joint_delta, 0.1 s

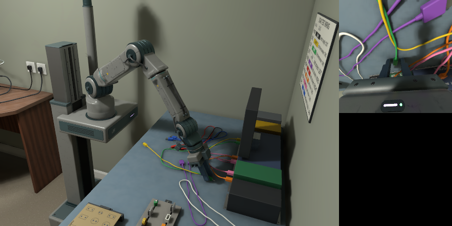R joints 22 50 4 93 19 10 -29, 693 -190 18, 47 -5 -88, 14 99 2, 27. Torso joints 522. Base. Camera 838 -1073 710, -31 85 -43, 93 36 3

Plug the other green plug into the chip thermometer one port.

R499501500500500500500473 B500500500
